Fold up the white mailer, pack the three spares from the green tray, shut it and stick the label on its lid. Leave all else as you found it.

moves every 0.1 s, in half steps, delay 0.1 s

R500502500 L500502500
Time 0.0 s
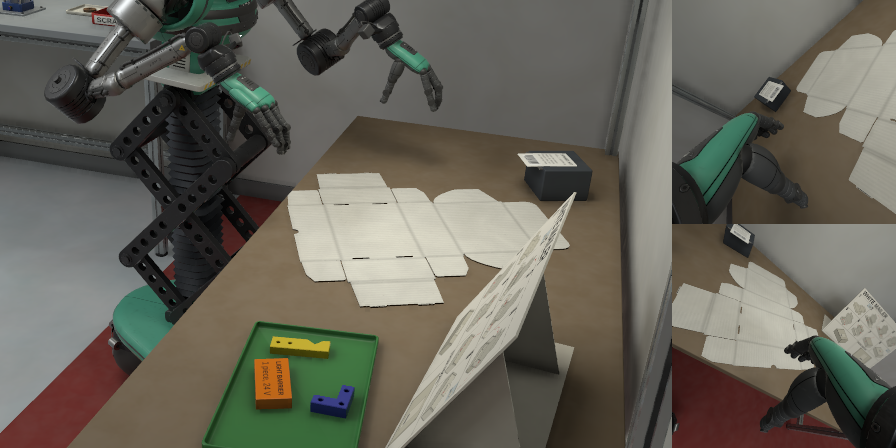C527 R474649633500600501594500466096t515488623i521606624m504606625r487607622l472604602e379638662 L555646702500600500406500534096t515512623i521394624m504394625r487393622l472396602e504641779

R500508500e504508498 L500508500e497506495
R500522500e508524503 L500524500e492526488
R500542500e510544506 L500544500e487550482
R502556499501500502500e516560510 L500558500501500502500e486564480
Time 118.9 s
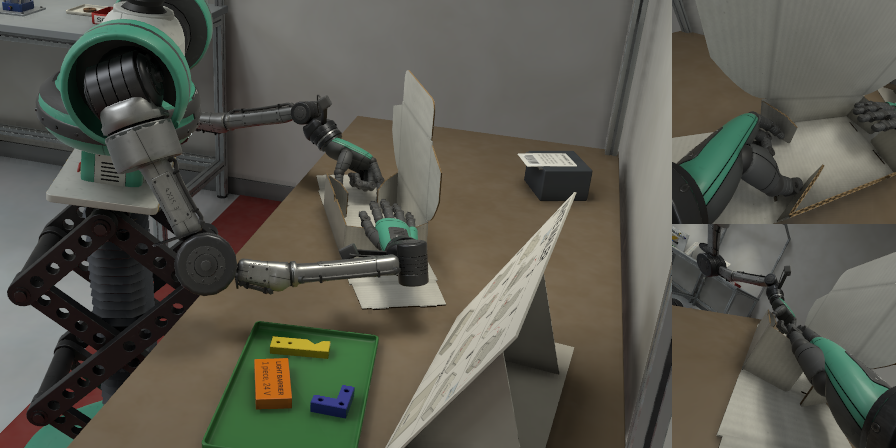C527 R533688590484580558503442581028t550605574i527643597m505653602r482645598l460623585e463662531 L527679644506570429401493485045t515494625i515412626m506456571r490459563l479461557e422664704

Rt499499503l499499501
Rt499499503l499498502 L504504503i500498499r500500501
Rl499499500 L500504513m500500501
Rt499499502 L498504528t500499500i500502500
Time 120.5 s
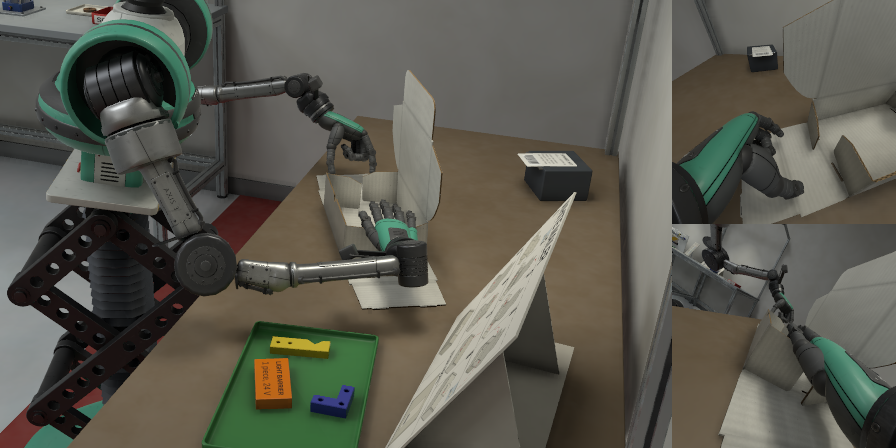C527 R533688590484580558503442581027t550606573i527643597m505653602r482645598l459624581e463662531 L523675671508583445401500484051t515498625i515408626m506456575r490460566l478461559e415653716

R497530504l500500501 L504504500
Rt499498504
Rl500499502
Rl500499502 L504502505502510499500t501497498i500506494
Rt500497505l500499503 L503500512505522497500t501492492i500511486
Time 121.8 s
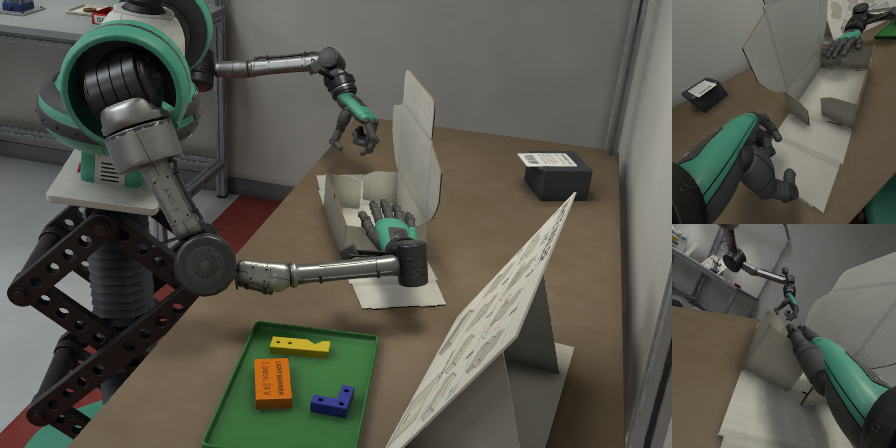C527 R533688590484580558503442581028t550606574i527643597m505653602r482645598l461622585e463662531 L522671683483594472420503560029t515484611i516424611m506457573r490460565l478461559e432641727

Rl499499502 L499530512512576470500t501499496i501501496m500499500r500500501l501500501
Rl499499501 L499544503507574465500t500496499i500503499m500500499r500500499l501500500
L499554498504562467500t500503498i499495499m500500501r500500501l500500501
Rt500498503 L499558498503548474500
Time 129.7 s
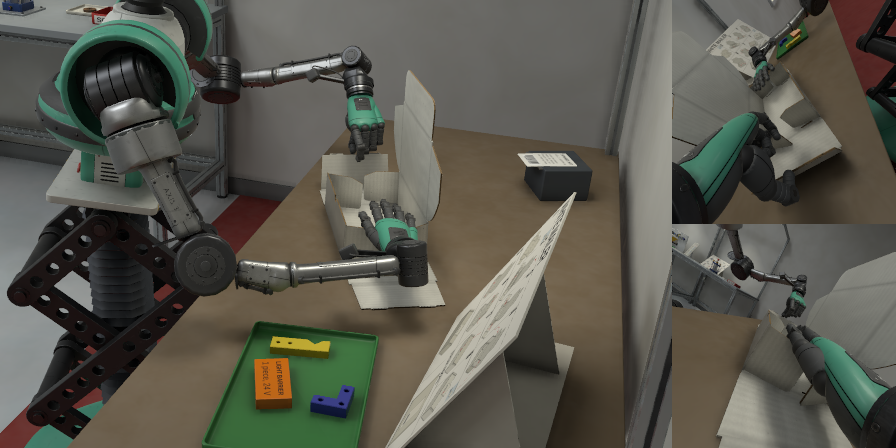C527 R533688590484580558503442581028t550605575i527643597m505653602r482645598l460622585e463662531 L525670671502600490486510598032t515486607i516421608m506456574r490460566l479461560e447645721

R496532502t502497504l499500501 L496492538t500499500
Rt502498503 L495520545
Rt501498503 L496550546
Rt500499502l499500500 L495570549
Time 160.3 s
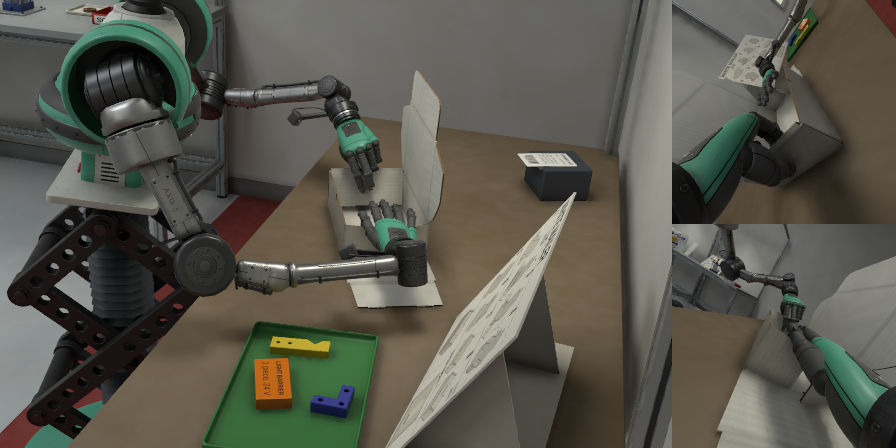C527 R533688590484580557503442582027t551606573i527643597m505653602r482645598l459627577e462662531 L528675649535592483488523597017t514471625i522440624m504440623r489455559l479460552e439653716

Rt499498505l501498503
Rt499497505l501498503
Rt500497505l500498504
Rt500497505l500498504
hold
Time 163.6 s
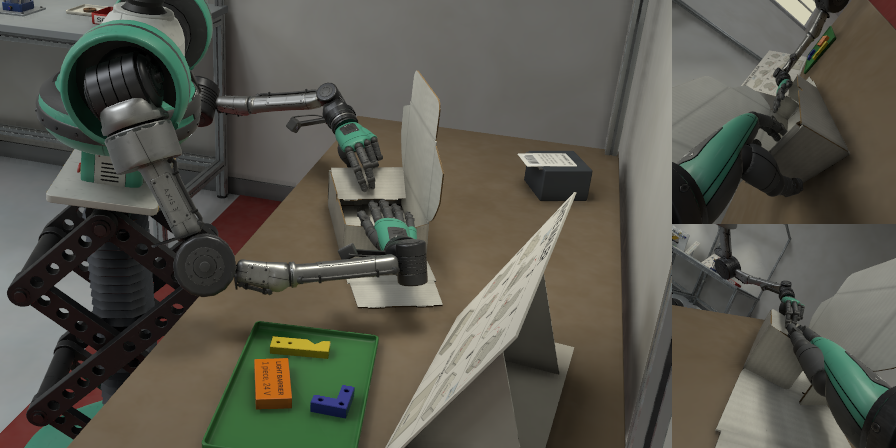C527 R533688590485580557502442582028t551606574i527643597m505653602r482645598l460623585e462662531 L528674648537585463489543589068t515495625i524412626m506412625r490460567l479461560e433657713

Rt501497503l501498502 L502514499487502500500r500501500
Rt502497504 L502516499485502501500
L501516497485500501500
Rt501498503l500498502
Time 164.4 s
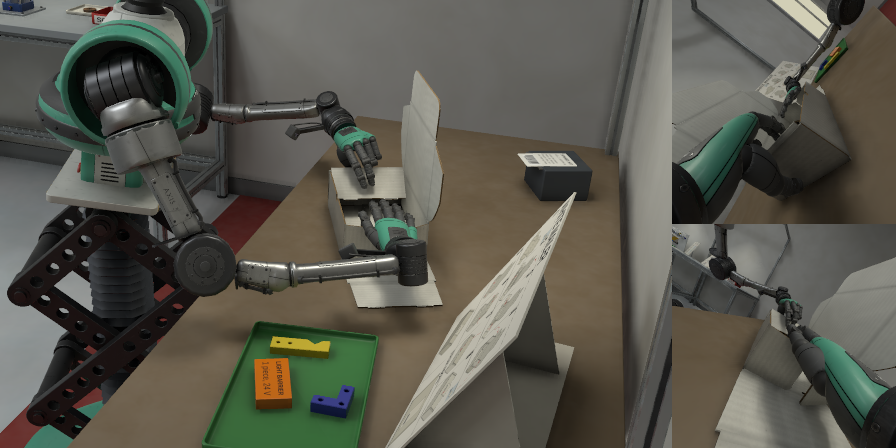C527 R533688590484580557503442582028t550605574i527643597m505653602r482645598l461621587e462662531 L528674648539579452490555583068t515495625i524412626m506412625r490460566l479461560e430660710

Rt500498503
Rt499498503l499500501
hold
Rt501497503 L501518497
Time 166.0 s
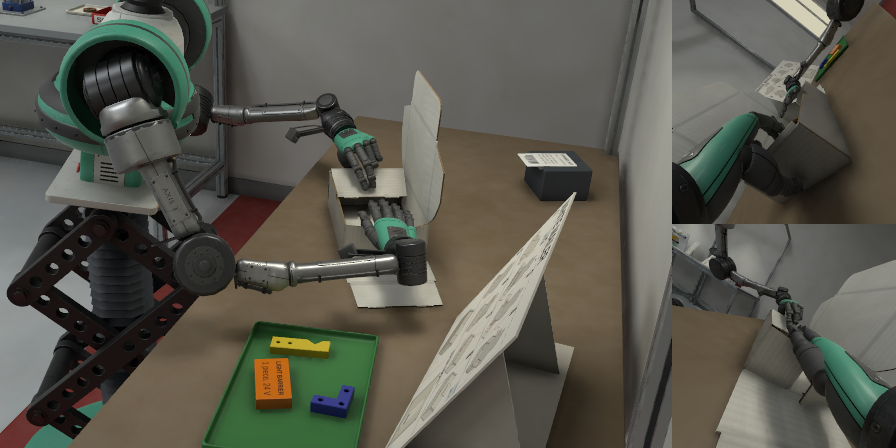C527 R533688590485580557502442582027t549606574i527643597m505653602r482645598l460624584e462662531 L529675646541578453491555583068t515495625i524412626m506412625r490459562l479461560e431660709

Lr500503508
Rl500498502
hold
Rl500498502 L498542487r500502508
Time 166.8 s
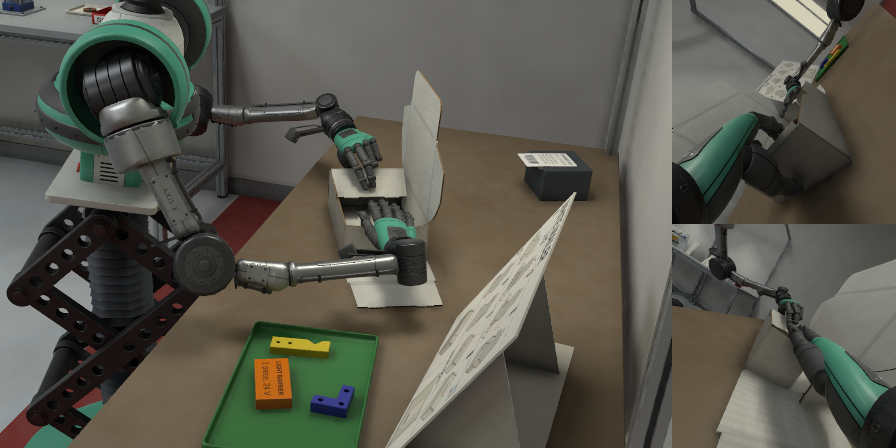C527 R533688590484580557503442582027t549606574i527643597m505653602r482645598l460622586e462662531 L529674646541578453490555583064t515495625i522416626m505417625r490460563l479461560e431660709

Rt501498503 Li503506501m498508501
Rl500499501 Li503507501m499510500
Rl499499501 Li503507501m500510499
Rt501498502 Li501506501m501510499r500501504
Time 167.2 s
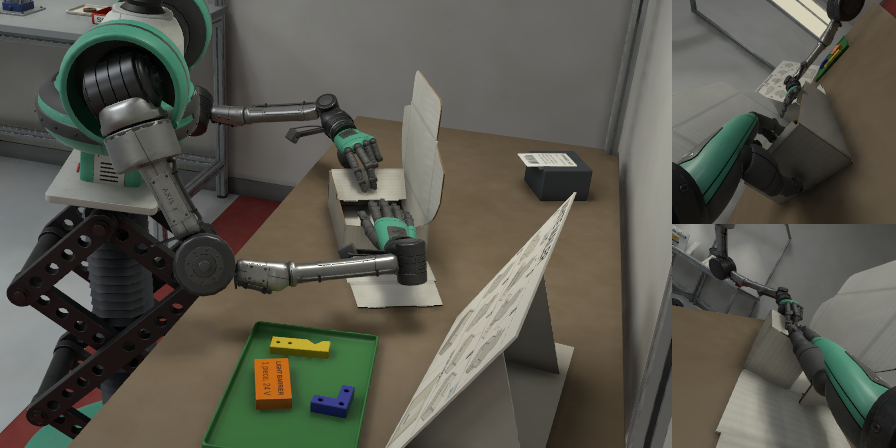C527 R533688590485581557502442582028t549606574i527643597m505653602r482645598l460622586e462662531 L529675646541578453491555583055t515495625i525423627m503426627r490460563l479461560e431660709

Rt502498502 Li498507500m501511498
Rl500499501 Li496511499m501511498r500501504
Rt502498502l500499500 Li497512498m501511497
Rt501499502 Li498512497m501511496
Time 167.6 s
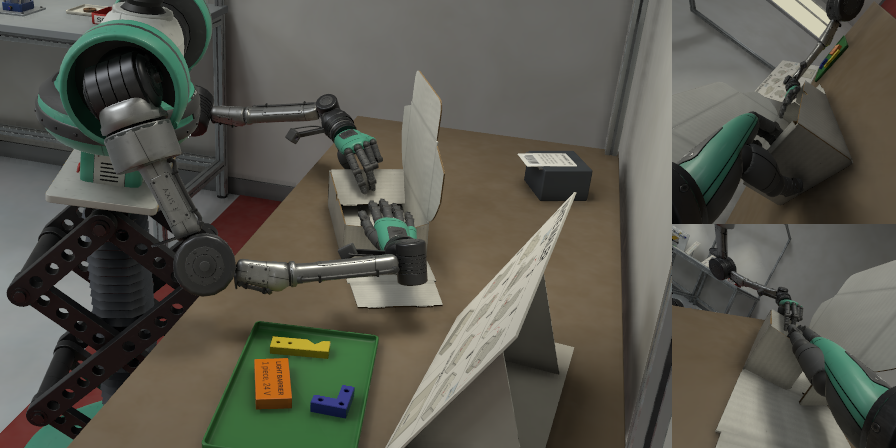C527 R533688590485580557502442582028t549606574i527643597m505653602r482645598l459623585e462662531 L529675645541578453491555583045t515495625i523433627m504436626r490459562l479461560e431660709

Rl501499500 Li499511497m501511495r500501503
Rt500499503l501500500 Li499510498m500511496
Rt500498503l500501500 Li499508498m500509497
R501528502t501497503l500501499 Lm500508499
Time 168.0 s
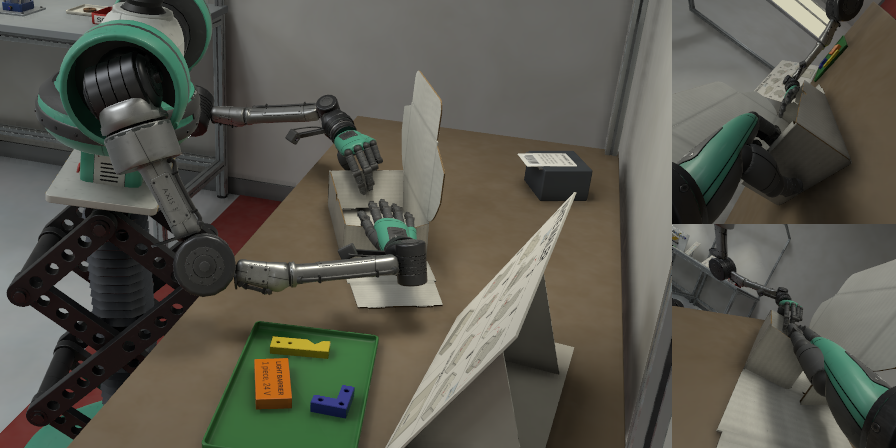C527 R532688590484580557503442582027t550606574i527643597m505653602r482645598l460623584e462662531 L529675645540579453491555583033t515496625i521447624m504448622r489458563l479461560e431660709

Rt503497503l500500501 Lm500508498
Rl500498503
R498528501t503497504l500498503
R498528501t501497504 L499536494498502505500
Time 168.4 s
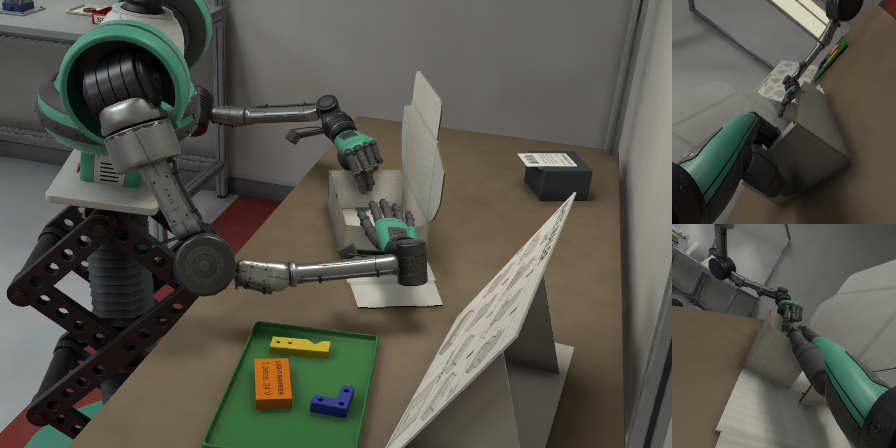C527 R533688590485580557503442582028t552605574i527643597m505653602r482645598l460624584e463662531 L529675645540579453491555583029t515496625i521451623m504454621r489458562l479461560e431660709

Lm500495501
Rl500498502 L499538494501502506500m500496500
Rt501498503 L498540492503502505500m500496500r500501502
Rt501498503 L498542492504502507500m501496500
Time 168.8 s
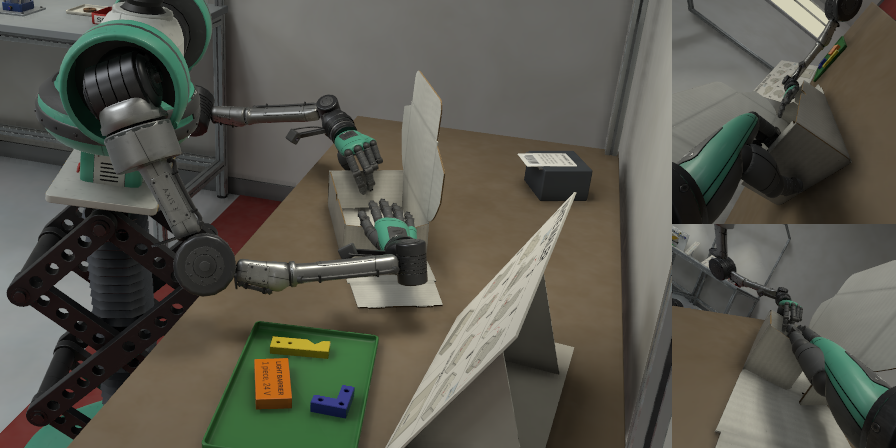C527 R533688590484580557503442582028t550605574i527643597m505653602r482645598l461622586e462662531 L529675645540579454491554584030t515496625i521451623m504450622r489458562l479461560e431660709

L498542492504502507500
Rt500498503l499499501 L498542492506502508500m501499500
L498542492505502506500m500502500
L496544493504500507500r500501503
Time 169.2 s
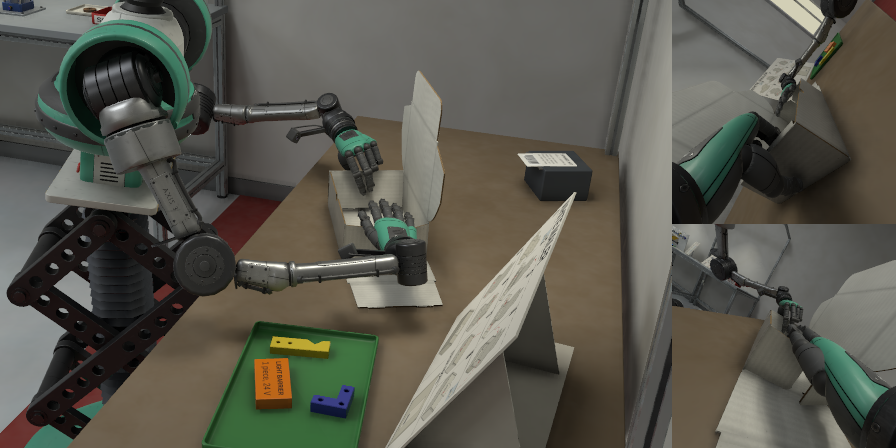C527 R533688590484580557503442582028t549606574i527643597m505653602r482645598l460622586e462662531 L529676645540581457491550586031t515495625i521450623m505448622r489456560l479461560e432660710

Rt501498502 L506506499498500501500
Rl500500501
Rt501499502 Lm500502500
Rl500499501 L504510498
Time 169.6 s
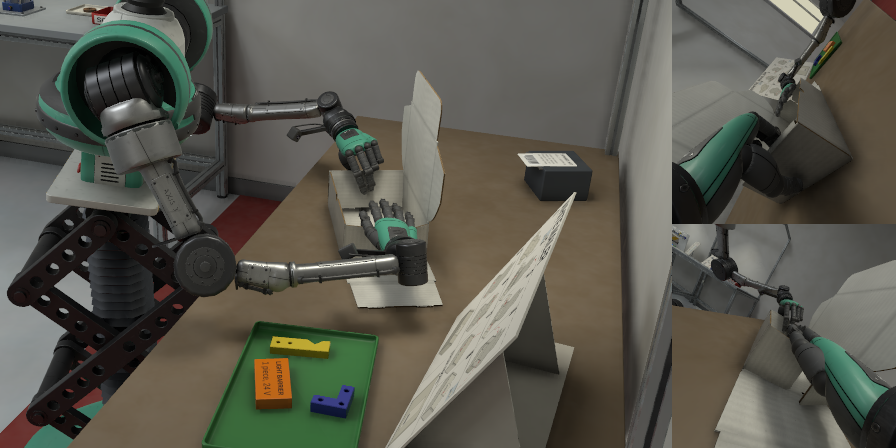C527 R533688590485580557502442582028t549605574i527643597m505653602r482645598l460623585e462662531 L529675645540581457491550586030t515495625i521450623m504449622r489457562l479461560e432659710

Rt502498503l500499501
hold
Lm500501499
L504510498501500502500t500493500i503488503m502494503r501503504
L503510501504500503500t500488499
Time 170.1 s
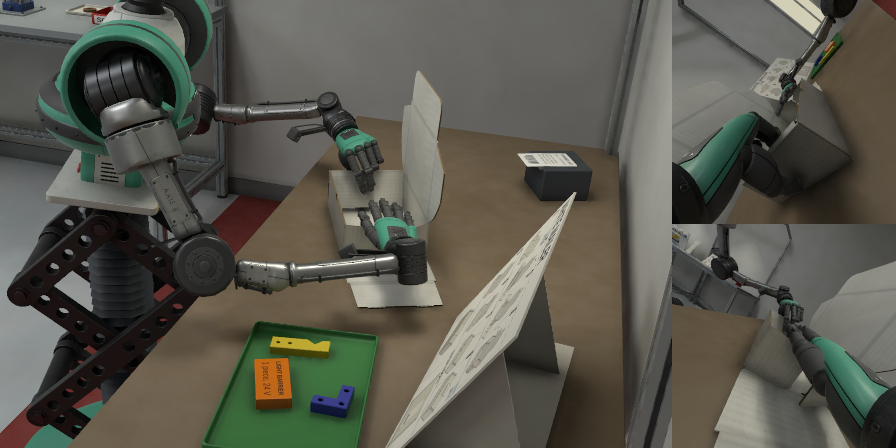C527 R533688590485581557502442582028t550605574i527643597m505653602r482645598l460622586e462662531 L529675645540581457491551586030t515495625i521450623m504450622r489457562l479461560e432660710

Rl499500499 Lt500492500i503492502
Rt501499502l499500499 L505510502506500504500t501487499i500505499m500502499r500501501l500499499
Rl499500499 L505510502509500505500r500500499l500499498
Rl499500498 L504508503511502504500t501488499i499508499m500505499r500500498l500500498
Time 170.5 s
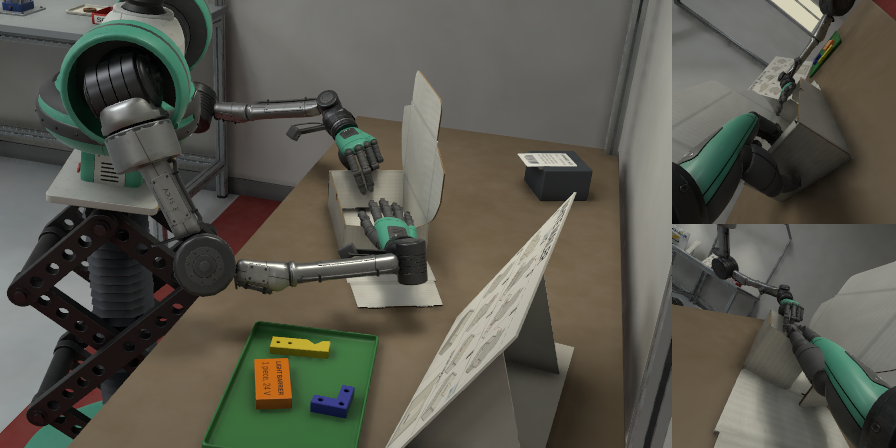C527 R533687590485581557502442582028t550605574i527643597m505653602r482645598l460622586e462662531 L529675646540582459491548587031t515489625i524441625m506445625r490459564l479461560e432659711

Rt499499501l499500498 L503506505512502503500m500505499l500500497
Rt500498502l499501497 L503504505512500503500t500490499i500505499m500506498r500500498
R497528499t500499502l499501496 L504502507515500504500t500489499i499505499m500507498r500499498l501499498
Rl499502496 L504500507515500504500t500490499i499506499m499508498r500500497l501499498
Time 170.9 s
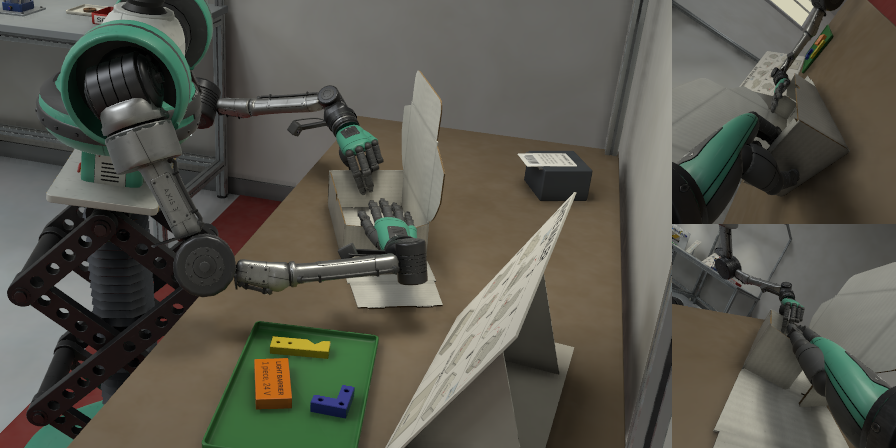C527 R533688590486581557502442582028t550606574i527643597m505653602r482645598l460622586e462662531 L529676647538586466490540591018t515481624i523448624m506448625r490459562l478461557e434657713

Rl499502495 L504500507515500504500t500491499i499506499m499508498r500500497l501499498
Rl500501496 L504502507514500502500t500495499i500504500m500506499r500499497l500499498
R499524503t500497503 L504502509514500502500r500499498l500500498
R499524503t501497504l500499500 L503502510512500503500t500499500l500499499
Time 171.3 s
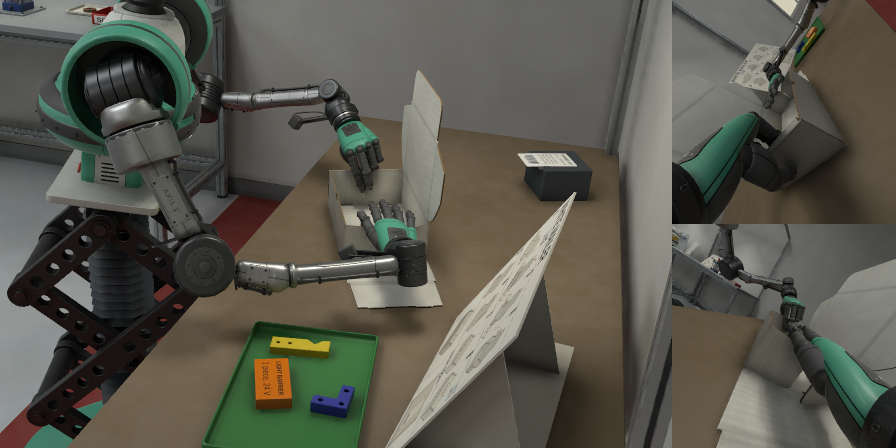C527 R533688590484580557503442582027t552606573i527643597m505653602r482645598l459625580e462662531 L529675649537590475490530595007t515474624i523452625m506451625r490459559l479460554e437654715

R499526503t501497504l500499501 L503502510510500502500t500501500i500503499
Rl500499502 L503502510507500501500i499503499m498505498r500500501l500500501
Rt500497505l500499503 L504502507505500502500t500502500r500501502l500501502
Rt499497505l500499503 Lt500494501i499489499m499489498r500502508l501502506
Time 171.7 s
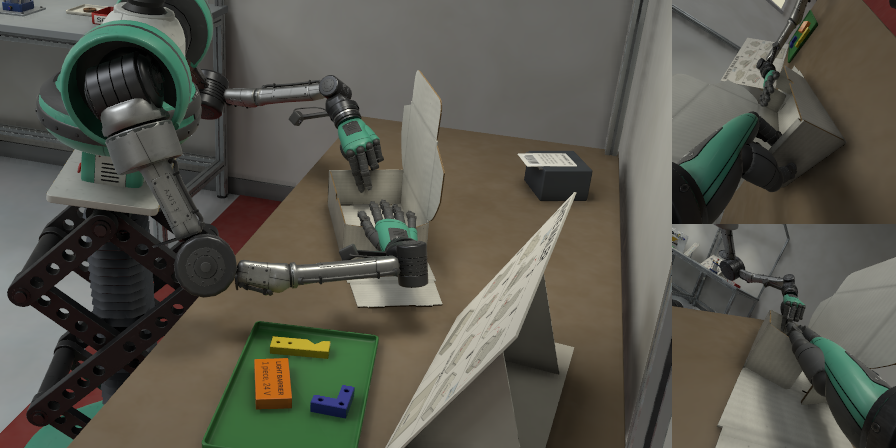C527 R533688590484580558503442581028t552606573i527643597m505653602r482645598l460624580e462662531 L529675650536592481490524597009t515474623i525450626m507450627r490458558l478459553e438653716

Rt498498505l500499503 Lt500494501i500486499m500487498
Li500485498m499487499
Rl500499503 Li499489498m499491498
L502504499500500500500i499494498l500500501
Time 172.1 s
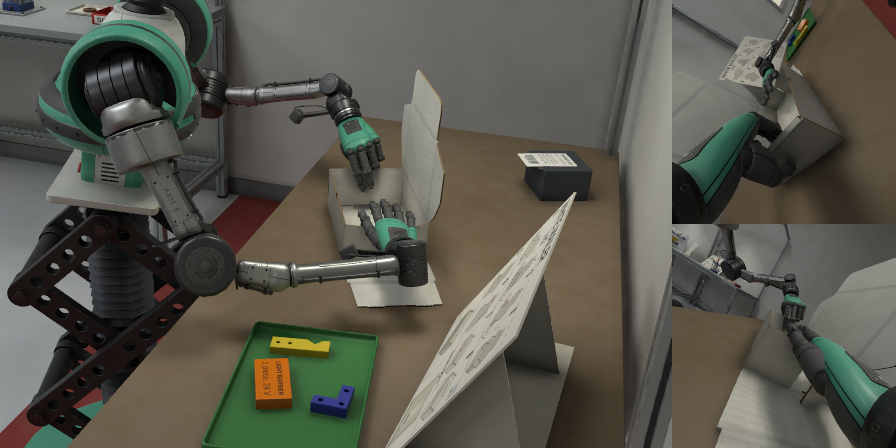C527 R533688590484580558503442581028t551606574i527643597m505653602r482645598l460624582e462662531 L529675651535592483489522597017t515469624i524437625m506437626r490460566l479461559e439652717

Rt498498504 Li499499498
Rl501497504 Li500504501m500501499
Rl501498503 Li501502503m500503500
R502506499500500500500t501497504 Li501504503m501504501
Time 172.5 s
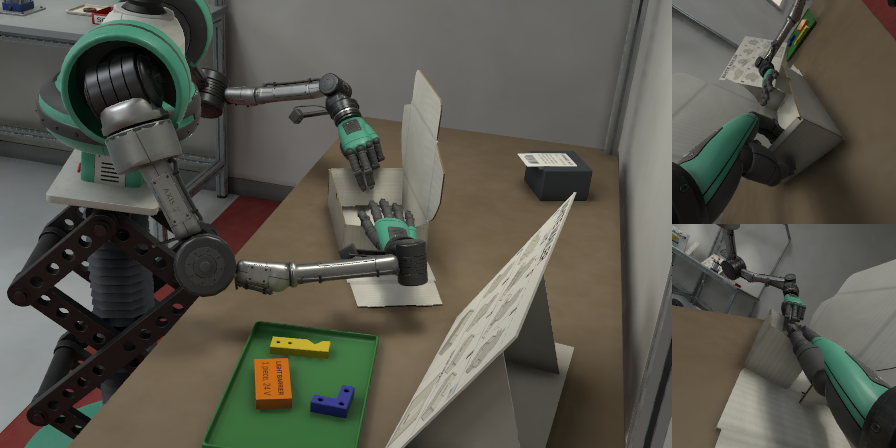C527 R533688590485580558502442581028t550606574i527643597m505653602r482645598l460624584e462662531 L529675651535592483489522597022t515469624i523432623m506432624r490460566l479461560e439652717

R500512500499500503500l500498502 Li500507501m501505502
R498520501501500506500t501498502l500498502 Li500508500m501505501
R496520502t500499502l500497503 Li499507499m500504500
R498516501t499500501l500499501 L503506501i499506499m500503500
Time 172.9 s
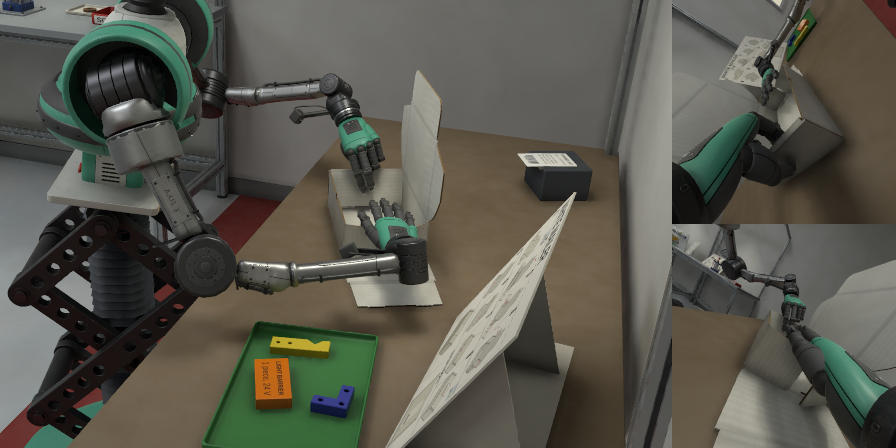C527 R533687590484580557503442582029t551604576i527643597m505653602r482645598l461622586e462662531 L529675650535592483489522597017t515469625i524437626m507437626r490460566l479461560e439652717

R498512501l499500500
R498508501t500499500 Lt500498500
Li500503498
Rt501500500l500500499 Li500502498m500501499
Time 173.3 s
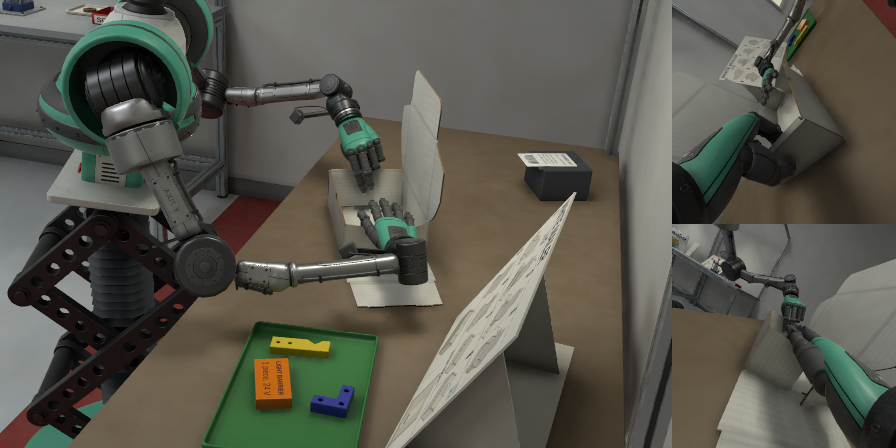C527 R533687590484580557503442582029t550604576i527643597m505653602r482645598l460622586e462662531 L529675650535592483489522597015t515469625i524440626m507439626r490460566l479461560e439652717

hold
Rt502500500 Lt500498499i500501499
Rt500500499l500501499
Rt499501499 Li499501500m499500500
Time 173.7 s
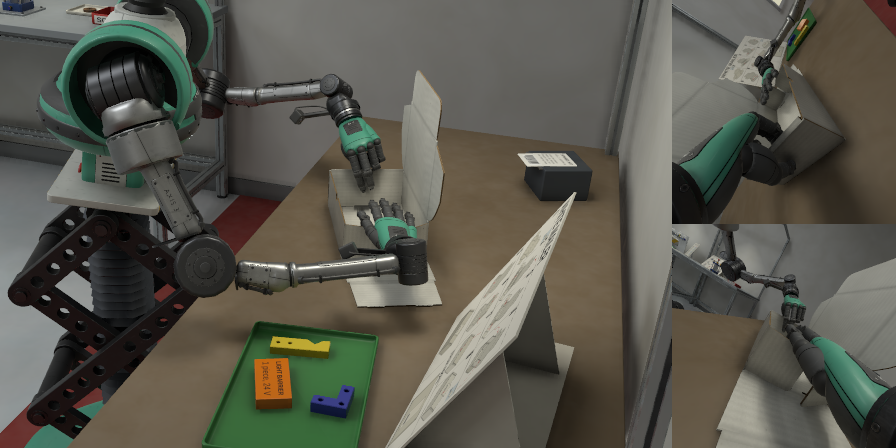C527 R532687590483580557503442582029t551605575i527643597m505653602r482645598l460622585e462662531 L529675650535592483489522597014t515468625i524440625m507439625r490460566l479461560e439652717

Rt498501499 Li499501500
Rl500499501 L500502500i499501500
R500506500499500503500 Li500501500
R500504500l500499502 Lt499498500
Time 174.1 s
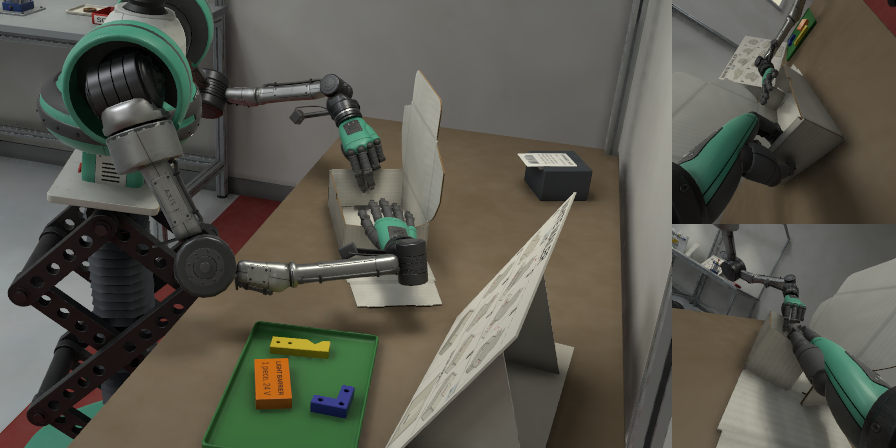C527 R532687590483580557503442582027t549606574i527643597m505653602r482645598l460623585e462662531 L529675650535592483489522597015t515468624i523439625m506438625r490460566l479461560e439652717

R500504500500500504500l500499502 Li500501500
Rl500499501
Rt503499501 Lt500498499i500500499m501500499
Rt504499501
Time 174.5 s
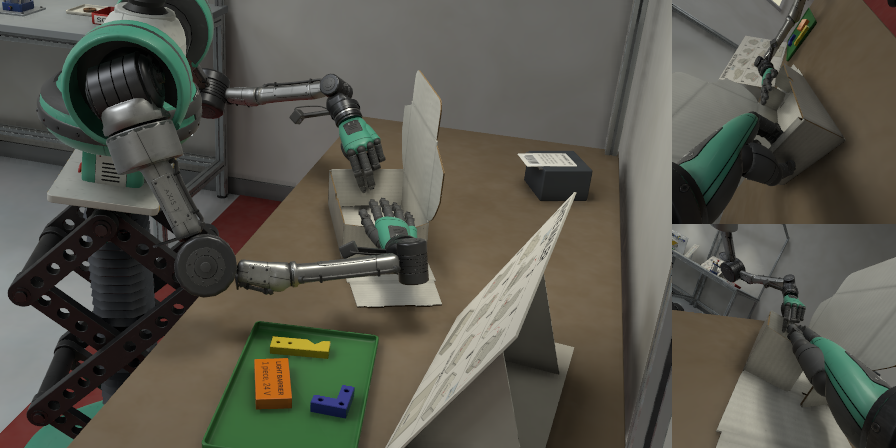C527 R532687590482580557504442582028t549606574i527643597m505653602r482645598l460622586e462662531 L529675651535592483489522597015t514468625i524439625m506438625r490460566l479461560e439652717

Rt505498501
Rt504498501l500501500 Li500501500
Lt500494500i498504500m498504500
Lt502487497i498508497m498508496
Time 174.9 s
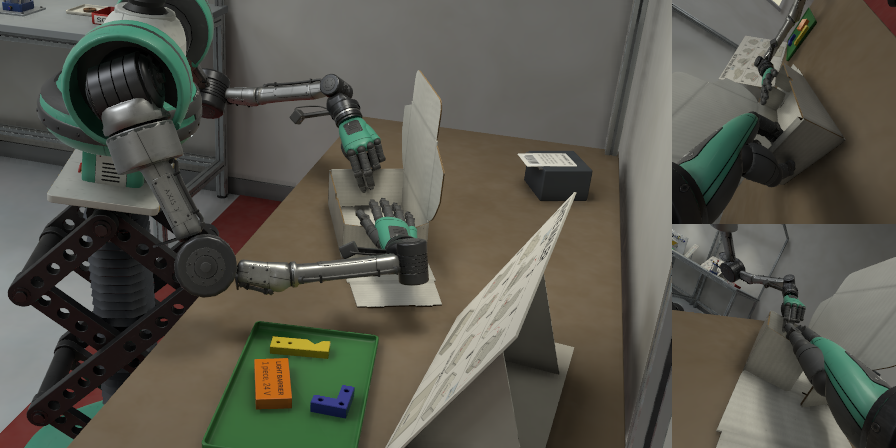C527 R532687590482580557504442582029t555604575i527643597m505653602r482645598l460623585e462662531 L529675651535592483489522597016t515468624i524438625m507437625r490460566l479461560e439652717

R498506501l500498502
Rt501500500l500497503
Li499503499m500504498
Rl499500499
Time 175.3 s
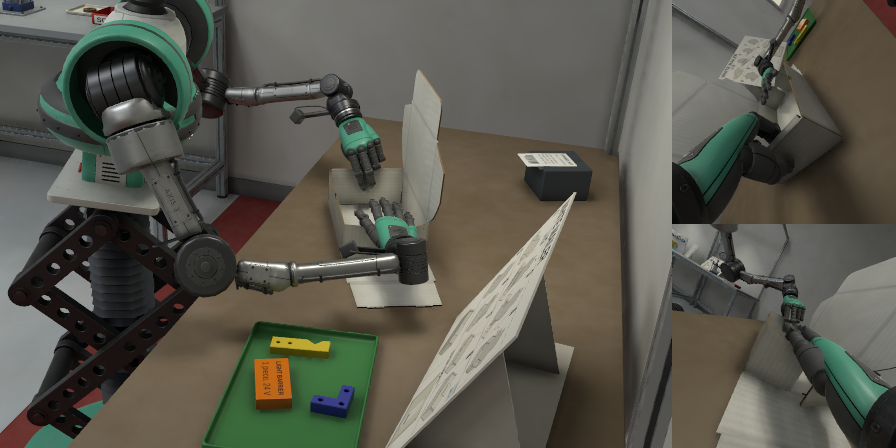C527 R532687590482580557504442582030t556603575i527643597m505653602r482645598l461621587e462662531 L529675651535592483489522597008t515465624i522443623m505441623r490460566l479461560e439652717

Rl499502498
Rt501500500l499502497
Rt500500499
Rl500501499
Rt500500499l500500501
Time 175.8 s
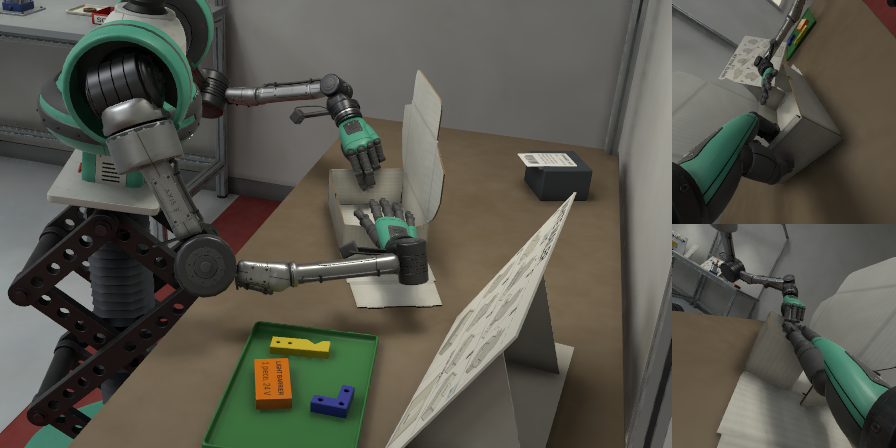C527 R532687590482580557504442582030t558603574i527643597m505653602r482645598l460623584e462662531 L529675651535592483489522597008t514464624i521442623m505441623r490460566l479461560e439652717

Rt498501501l500499501
hold
Rl501497503
Rl500500499
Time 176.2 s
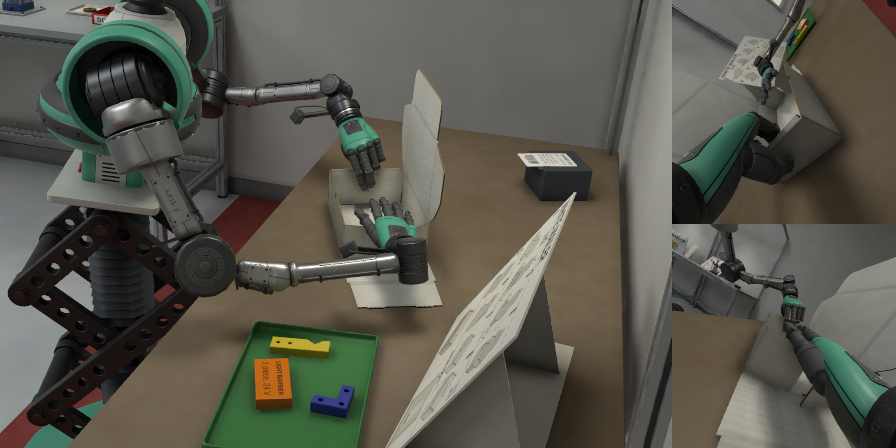C527 R532687590482580557504442582029t556604574i527643597m505653602r482645598l460622587e462662531 L529675651535592483489522597008t514464624i521442623m505441623r490460566l479461560e439652717

Rl500501497
Rl499503496
Rl499502495 L501508497
L501512497
L501516497
